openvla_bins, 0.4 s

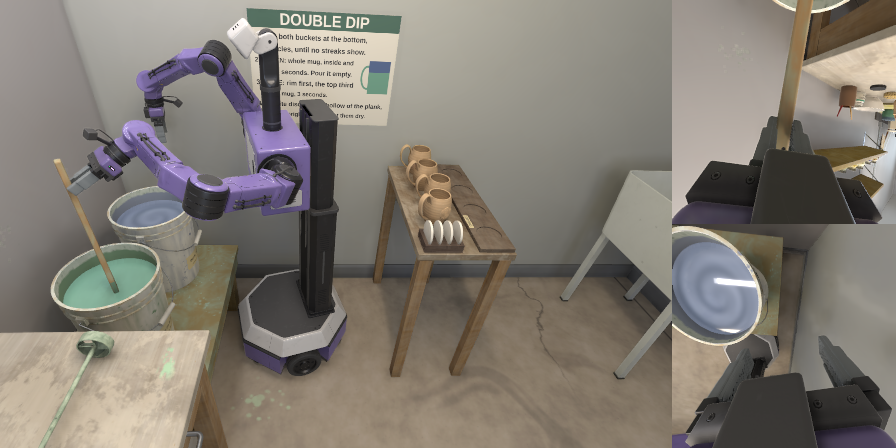R -714 -367 1533, -5 80 60, -32 -58 75, 94. L -695 -99 987, -73 66 -17, 60 50 -63, 21. Base. Camera 1629, 5 -80 -60

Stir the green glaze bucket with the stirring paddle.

128 128 128 128 128 128 255 130 68 84 127 133 131 1 128 128 128
